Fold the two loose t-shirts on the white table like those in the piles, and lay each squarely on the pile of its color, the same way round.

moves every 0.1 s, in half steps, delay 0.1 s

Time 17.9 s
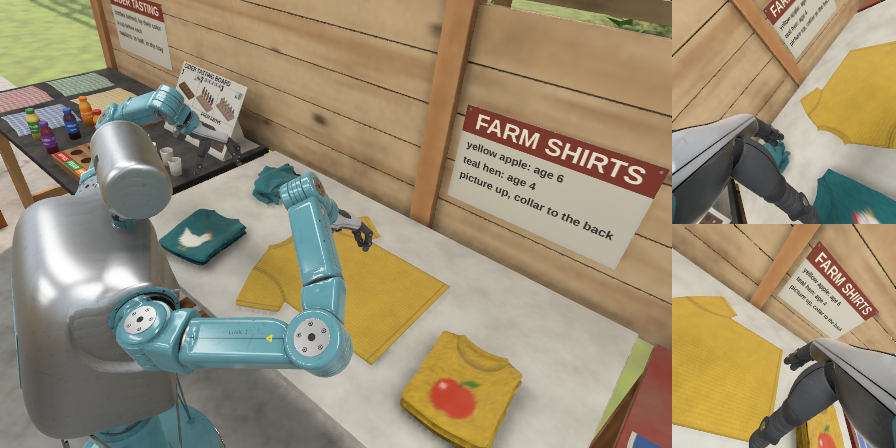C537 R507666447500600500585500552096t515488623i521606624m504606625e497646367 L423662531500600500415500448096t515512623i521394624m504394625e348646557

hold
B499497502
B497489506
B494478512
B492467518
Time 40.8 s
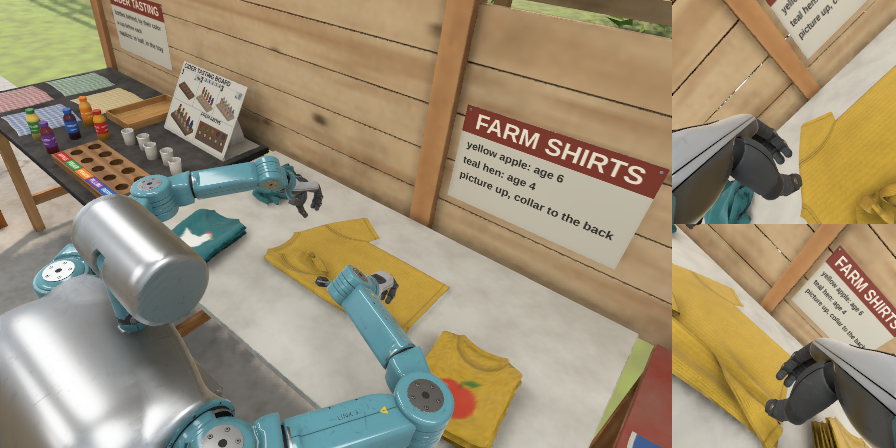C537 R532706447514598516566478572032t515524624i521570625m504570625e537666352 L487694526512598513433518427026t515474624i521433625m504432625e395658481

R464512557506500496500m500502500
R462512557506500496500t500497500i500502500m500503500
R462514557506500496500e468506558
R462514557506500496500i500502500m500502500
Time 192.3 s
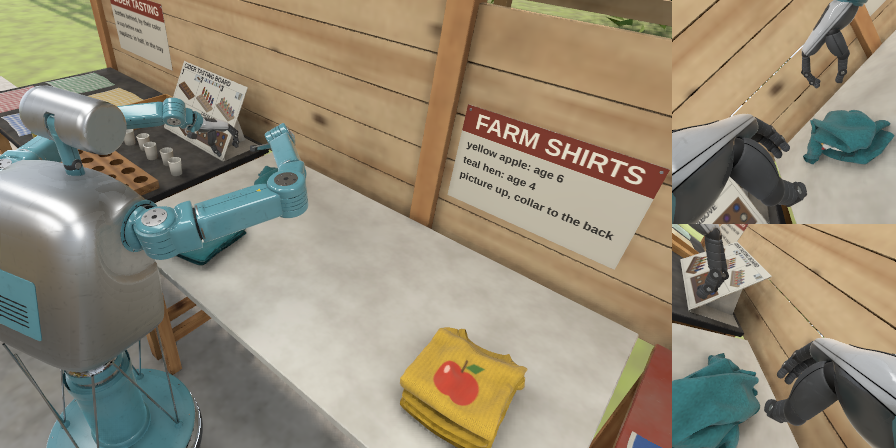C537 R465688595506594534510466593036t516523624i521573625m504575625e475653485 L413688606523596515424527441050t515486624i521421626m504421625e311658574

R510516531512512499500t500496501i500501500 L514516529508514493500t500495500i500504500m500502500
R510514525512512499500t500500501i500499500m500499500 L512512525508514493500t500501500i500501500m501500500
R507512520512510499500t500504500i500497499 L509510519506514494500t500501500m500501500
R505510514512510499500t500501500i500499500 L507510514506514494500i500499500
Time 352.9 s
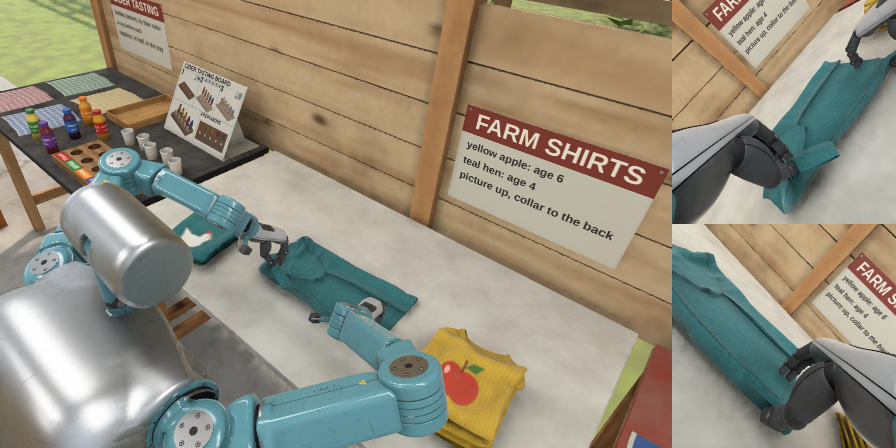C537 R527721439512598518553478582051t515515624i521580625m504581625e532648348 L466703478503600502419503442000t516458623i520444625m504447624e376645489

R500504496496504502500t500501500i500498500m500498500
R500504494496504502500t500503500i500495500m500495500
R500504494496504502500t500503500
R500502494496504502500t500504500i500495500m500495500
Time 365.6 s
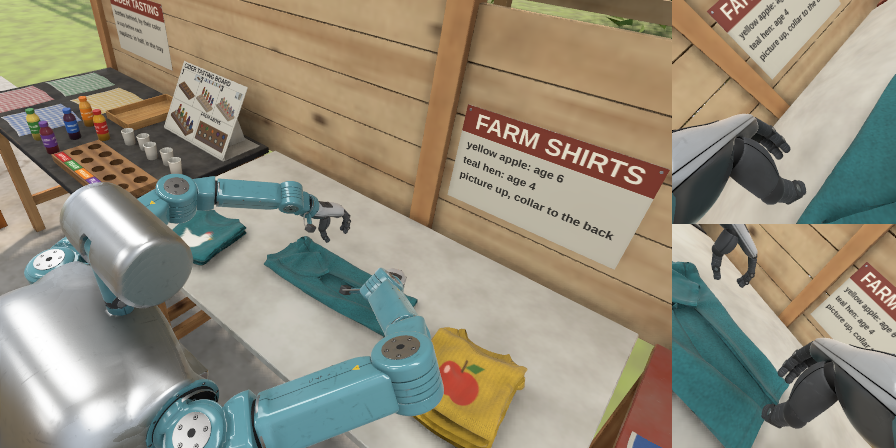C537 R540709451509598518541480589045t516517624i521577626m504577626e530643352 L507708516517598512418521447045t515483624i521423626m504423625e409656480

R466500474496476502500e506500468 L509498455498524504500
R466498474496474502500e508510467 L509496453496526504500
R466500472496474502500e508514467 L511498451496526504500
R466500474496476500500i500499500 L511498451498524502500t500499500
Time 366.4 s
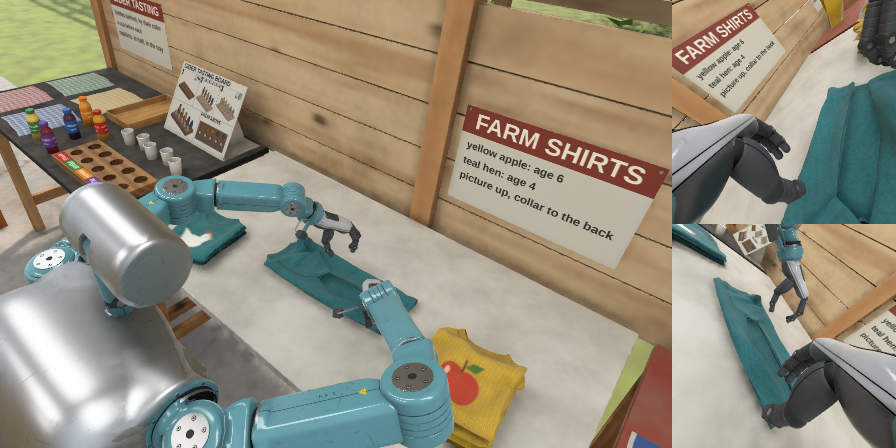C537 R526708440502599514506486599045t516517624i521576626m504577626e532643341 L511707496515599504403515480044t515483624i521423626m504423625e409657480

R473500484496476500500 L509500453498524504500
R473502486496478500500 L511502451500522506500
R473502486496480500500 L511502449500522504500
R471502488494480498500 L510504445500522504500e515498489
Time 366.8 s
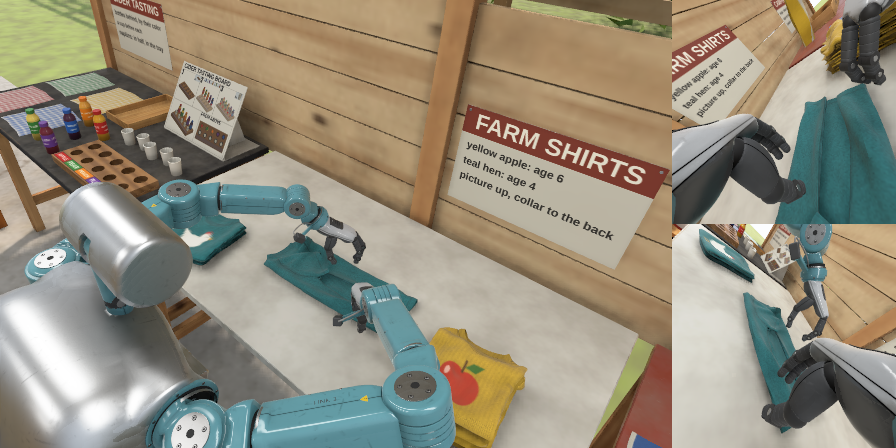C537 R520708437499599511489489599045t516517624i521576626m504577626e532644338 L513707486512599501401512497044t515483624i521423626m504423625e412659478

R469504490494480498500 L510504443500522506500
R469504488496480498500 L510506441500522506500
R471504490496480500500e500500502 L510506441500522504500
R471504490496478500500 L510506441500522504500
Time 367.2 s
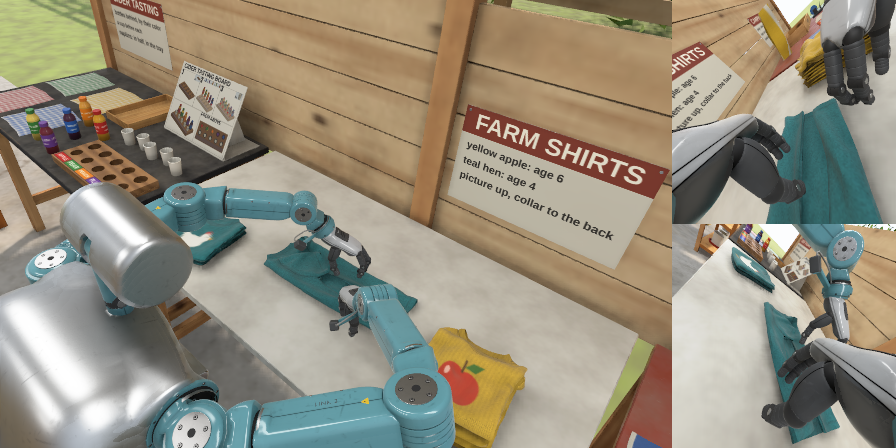C537 R513709434499600508474492596045t516517624i521576626m504577626e532646338 L515708475509600500401509513044t515483624i521423626m504423625e416659475

R471504492496478498500 L510506443500522504500
R471504492496480498500 L510508445500524506500
R474504494496480498500 L509506449502522504500
R478504494496480500500 L509506453502522504500
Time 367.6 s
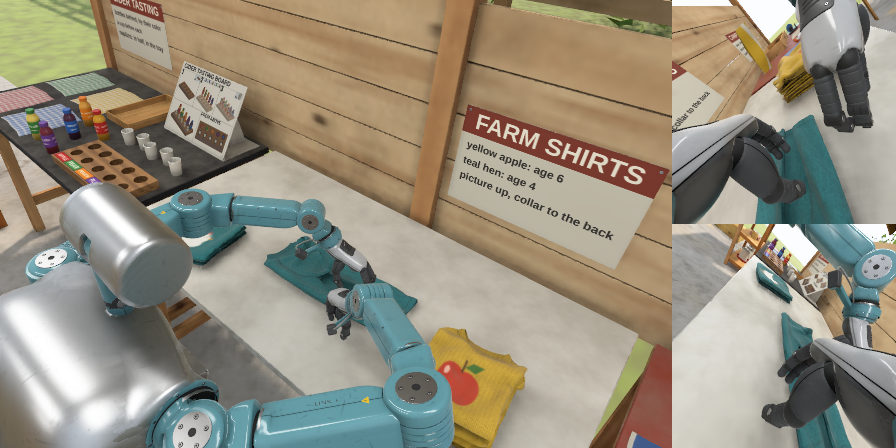C537 R508710432499600505461495592045t516517624i521576626m504577626e532646340 L517709464506600499404506527044t515483624i521423626m504423625e421661471

R482504495496480500500 L507506459500522504500
R484504495496480498500 L508506463500522506500
R486502497496478498500 L504504472500522506500
R490500497496480498500 L503502480500522504500
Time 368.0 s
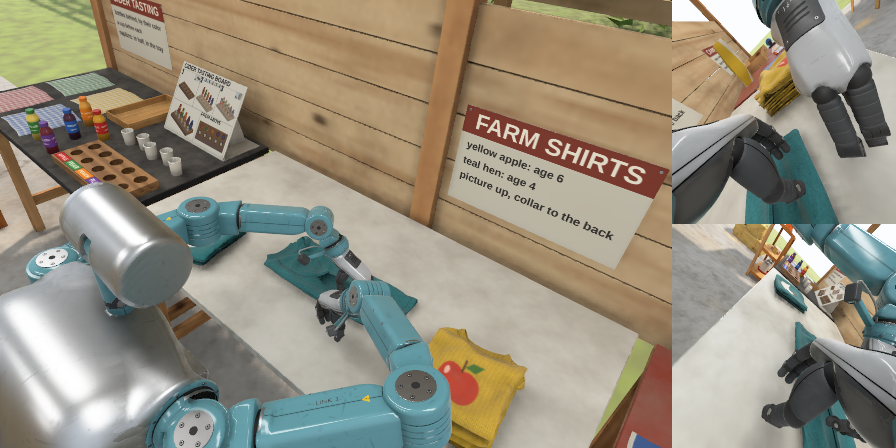C537 R503711431499600502448498585045t516517624i521576626m504577626e533648342 L518711454503600500410503543044t515483624i521423626m504423625e426663465

R494500498498488500500 L501502490500514502500
hold
hold
hold
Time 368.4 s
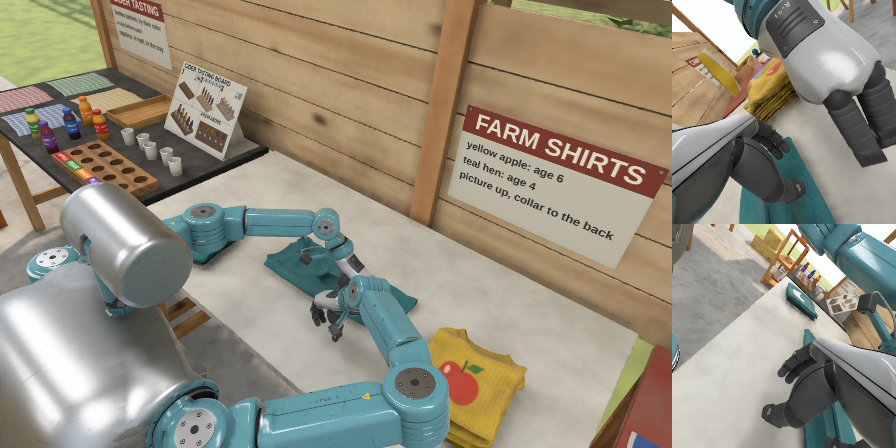C537 R501711430500600500438500579045t516517624i521576626m504577626e533649344 L519711451500600500416500554044t515483624i521423626m504423625e429663461

B504499500
B515495499
R502502502 B529490499
B541485499
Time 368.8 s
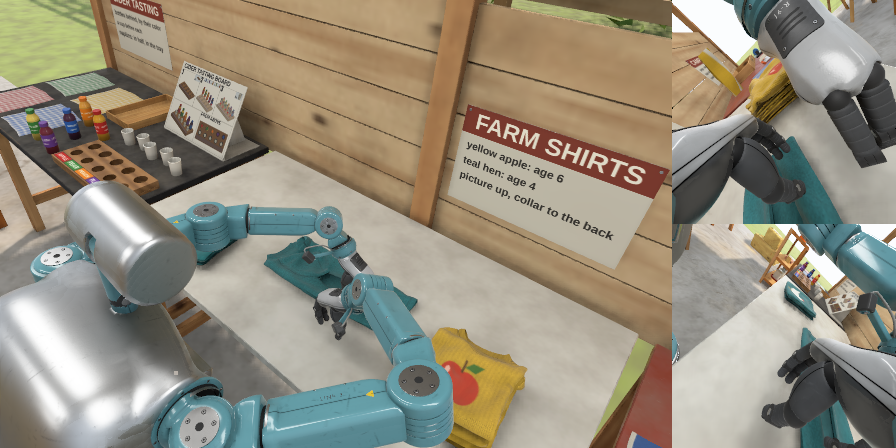C537 R505710432500600500439500579045t516517624i521576626m504577626e535649345 L522710452501600500416501554044t515483624i521423626m504423625e431663463

B549482498
L502500500 B551482498
B548483498
B539486498
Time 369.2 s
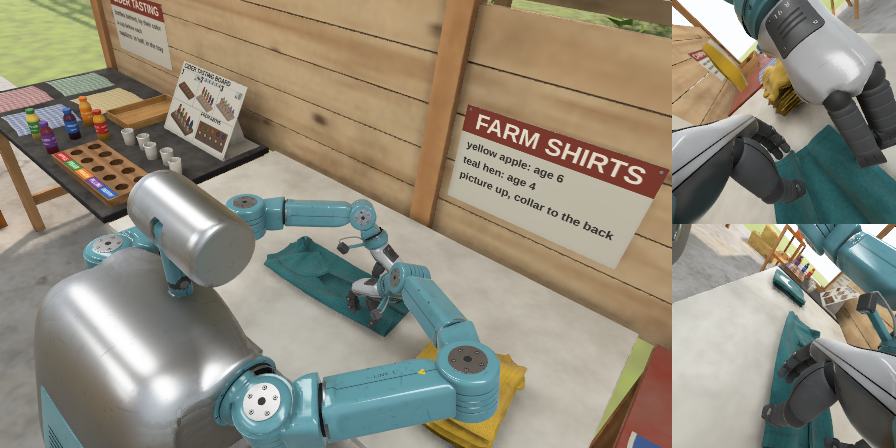C537 R526711442500600500439500579045t516517624i521576626m504577626e553649355 L543711463500600500416500554044t515483624i521423626m504423625e451663473

B526491499
B511496500
hold
hold
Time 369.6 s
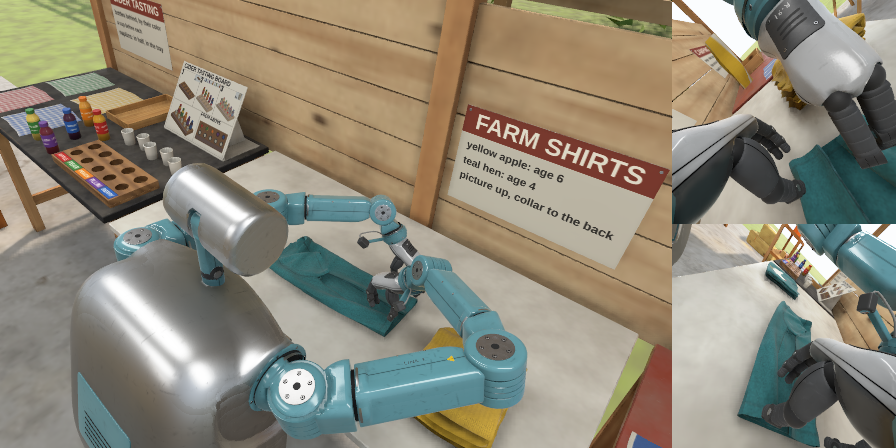C537 R535711447499600500439500579045t516517624i521576626m504577626e565649360 L553711467500600500416500554044t515483624i521423626m504423625e463663478

hold
hold
hold
hold
R500506500500498500500 L500504500
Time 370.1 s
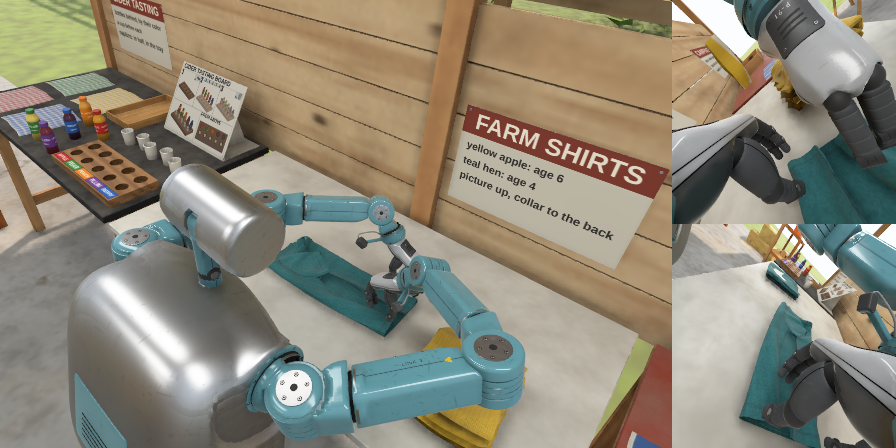C537 R534711446500600500439500579045t516517624i521576626m504577626e565649360 L552711467500600500416500554044t515483624i521423626m504423625e462663478

R498512502i500501500 L498510502500502500500
R498516502500498500500 L496516502
R498518502500496500500 L496520502500502500500
R498520502 L496520502500502500500
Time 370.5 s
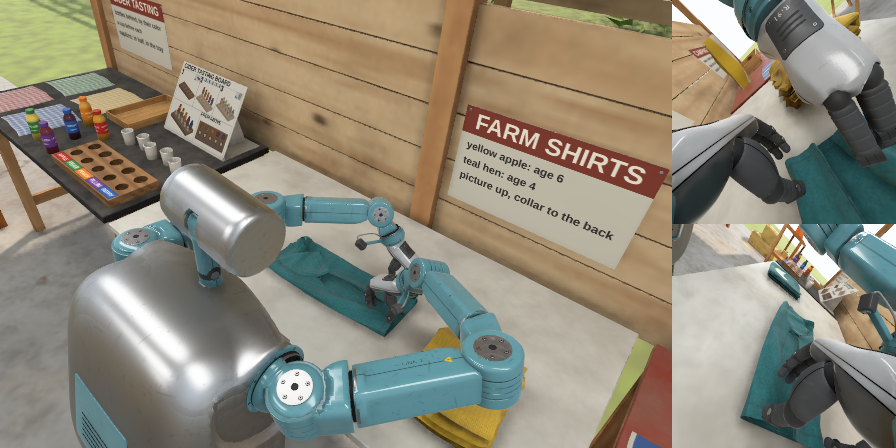C537 R534713447500600500438500578045t516517624i521577626m504577626e565650361 L552713467500600500417500555044t515483624i521423626m504423625e462664479

R496522502500496500500 L496520502500502500500t500501500
R496522502 L496520502500504500500
R496518502500498500500 L498520502
R498514500500498500500 L498514500500502500500
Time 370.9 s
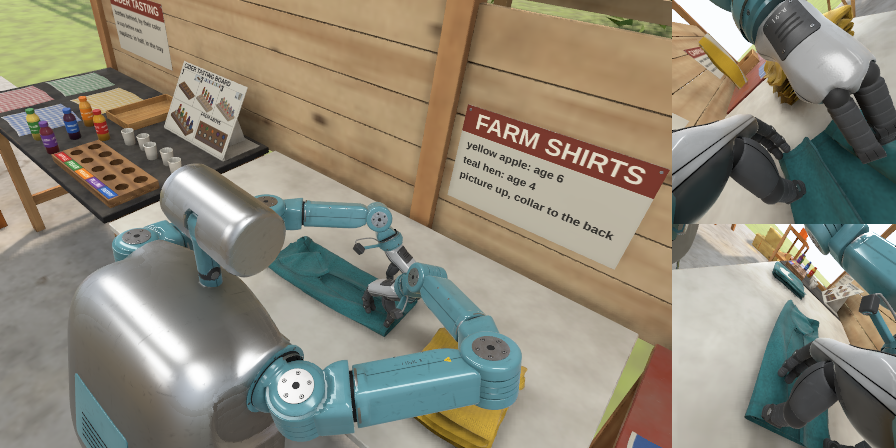C537 R534718447500600500436500577045t516517624i521577626m504577626e565653362 L551718468500600500418500557045t515483624i521423626m504423625e462667479

R498510500500496500500 L498510500
R500506502
hold
hold
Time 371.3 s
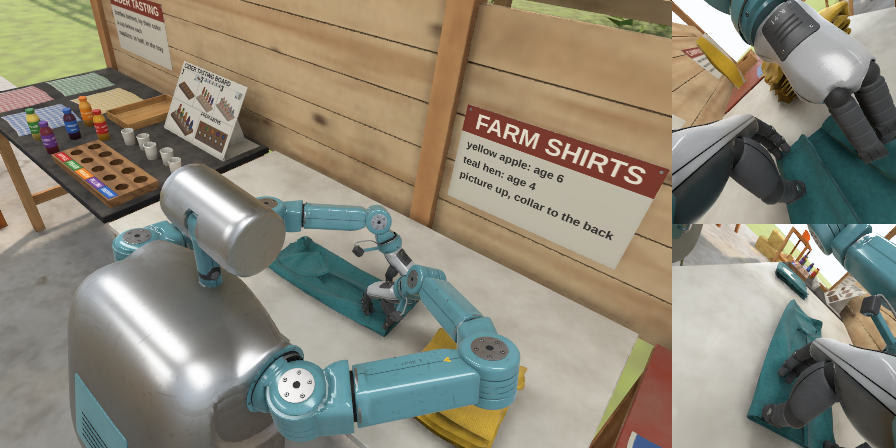C537 R533720448500600500435500576045t516517624i521577626m504577626e565655363 L551720468500600500418500557045t515483624i521423626m504423625e462668479

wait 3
R498500498
L498500498
hold
hold
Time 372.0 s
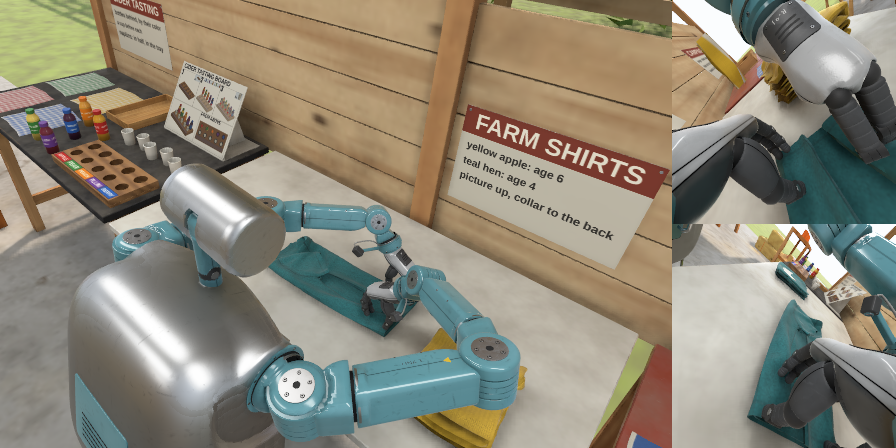C537 R533720447500600500435500576045t516517624i521577626m504577626e565655363 L551719468500600500418500557045t515483624i521423626m504423625e462668479

hold
R500504500 L500506500500502500500
R500512500 L500514502
R500518500500500498500 L502520502
R502520500 L502520502
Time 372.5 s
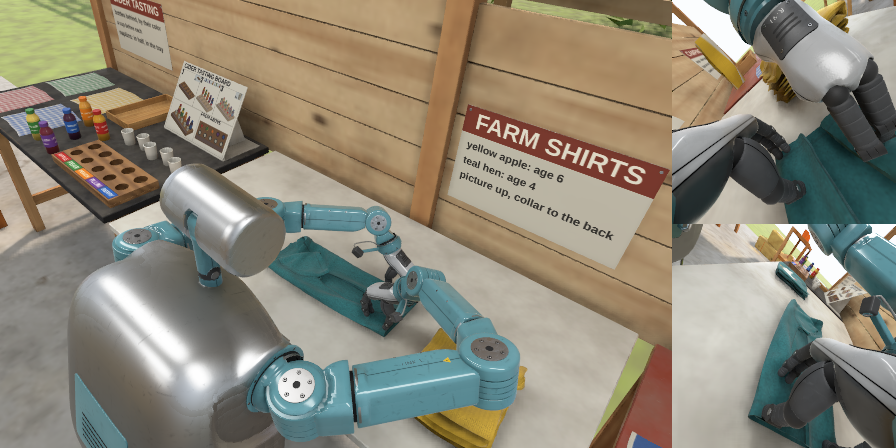C537 R533721447500600500435500576045t516517624i521577626m504577626e565655363 L550721468500600500419500558045t515483624i521423626m504423625e462669479

R500516500m500501500 L500518500m500499500
R502512500498500500500t499500500m500501500
R502510500 L500510502
R502508500m500502500
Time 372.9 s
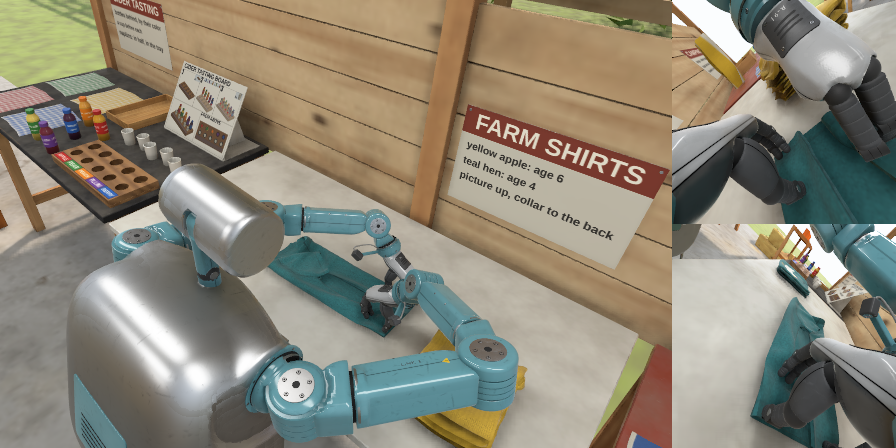C537 R533723447500600501435500576045t516516624i521577626m504576625e565656364 L551723468501600500419501558045t515484624i521424625m504424625e462671478

hold
Rm500502501 Lt500499500
R502506500 Li499499500m500498501
L500508500
Li499498500
Ri500501499
Rm500502501
Li500499500
Rm500503501 Li501499500m500498501
hold
Ri500500501
Rt500501500m500501501 L498510502t500497500i500501500m500501500
R500508502t500509499i500495500m500498500 L496510502t501489499i500506500m500503500
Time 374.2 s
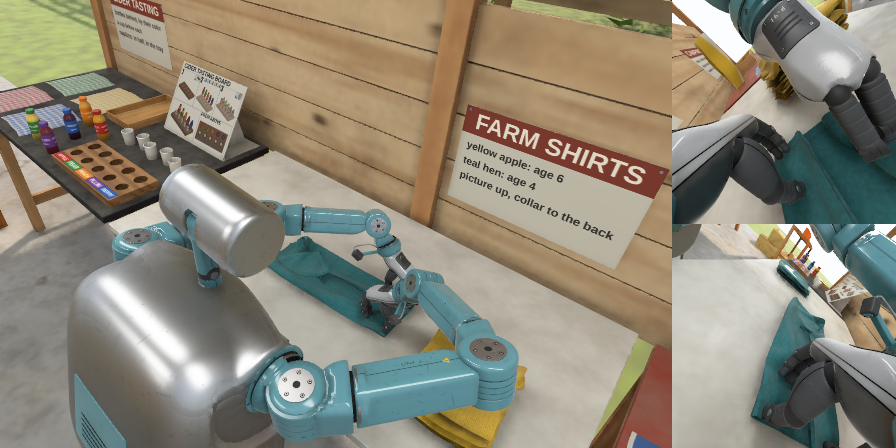C537 R533722447500600500435500576046t515516624i521577625m504577625e565656364 L551723468501600500419501558046t515484624i521423625m504423625e462671478

R498508504t501516497i500491498m500495499 L494508504t501482497i500511499m500506499
R496508504t501521496i499487498m500493499 L494510504t501480496i500513498m500507499
R496506502t501516496i499489498m500494499 L494510506t501484496i499512497m500508498
R498506502t501511498i500491499m500494500 L494508506t501489497i499509498m500507499
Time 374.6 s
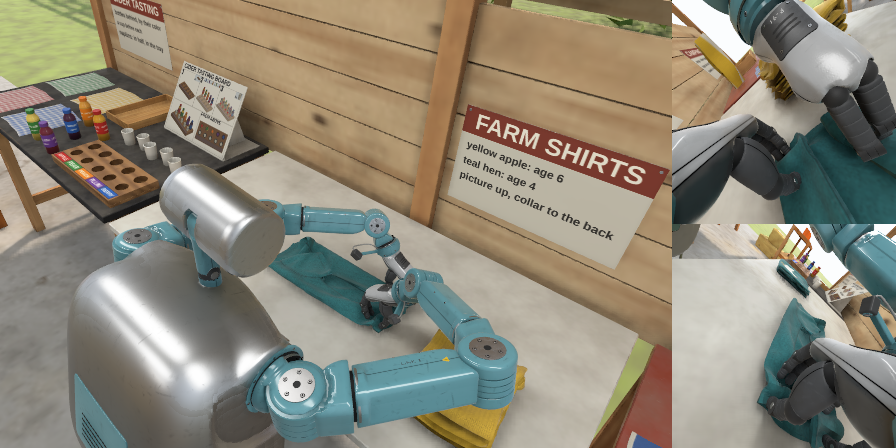C537 R533723448500600500435500576031t516527623i521571624m504573624e565656364 L550723468501600500419501558028t516472623i521430625m504427624e461671479

R498506504t501507499i500493499m500494500 L492508507i500507499m500506500
R498506504t500506499i500494499m500495500
R498508502t500506499i500493499m500495500 L494508504t500494499i500506499m500504500
R498508502m500496500 L492508505
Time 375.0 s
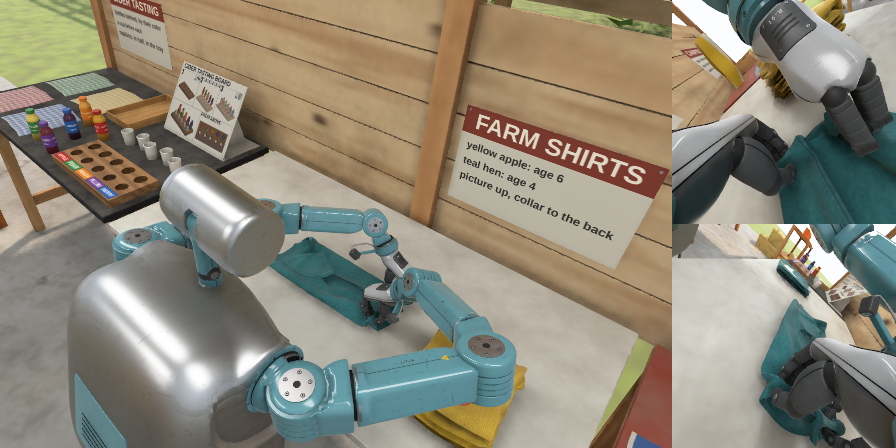C537 R532723449500600500435500576009t516539621i521562623m504565623e565656365 L549723469501600500419501558008t517461620i521439623m504436623e460671480

R496508504t501507498i500493499m500496500 L492510507t500493499i500507499m500504500
R496508504t501508498m500496500 L492510507t500493498m500504500
R496508502t501509497i499493498m500496500 L494510506t501492497i500508498m500504499
R496508504t501511497i499492498m500496500 L493510509t501491497i499509497m500505499
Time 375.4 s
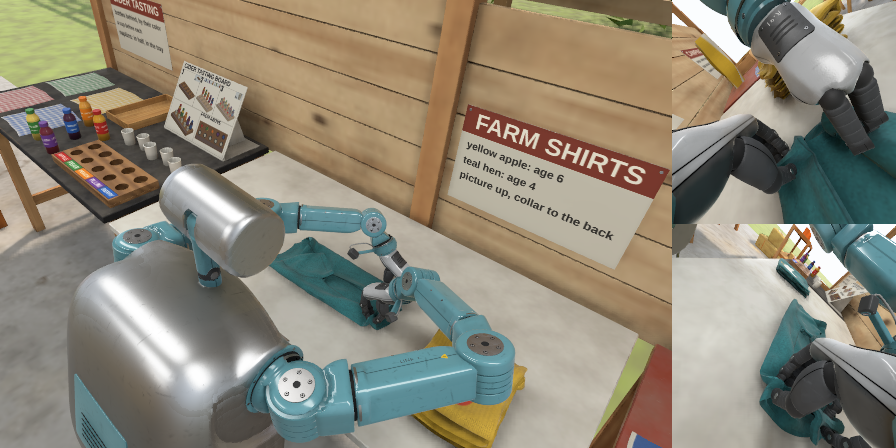C537 R531723450500600500435500576006t516539621i521559624m504561623e565656366 L548723469501600500419501558006t516460621i521440624m504438624e459671482

R496508504t501511496 L493510509
R494508506i500492497m500497499 L493510509
R494508506t502512496i500491497m500496499 L493510509t501490496m500504499
R494508506 L491510509i500509497
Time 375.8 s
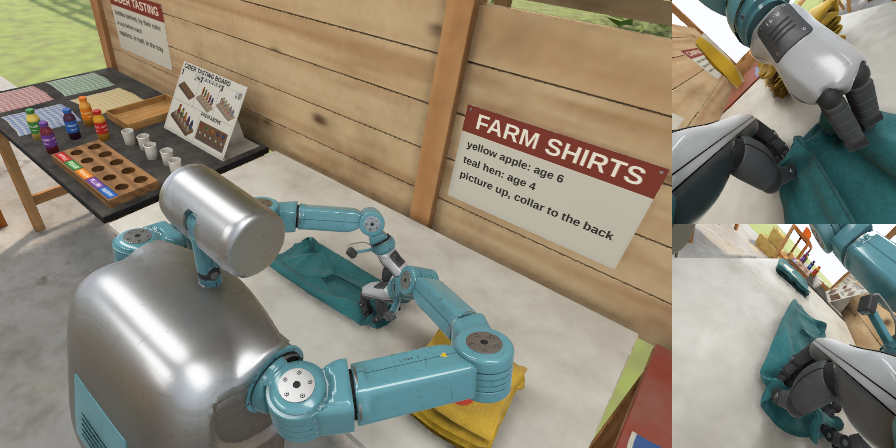C537 R531723451501600500435500576004t515540622i520558624m504558623e564656367 L547723470501600500419501558004t516460621i520440624m504440624e458671483

L491510509
R498508502t502513496 Lt501490497
Ri500491497
Lm501504499
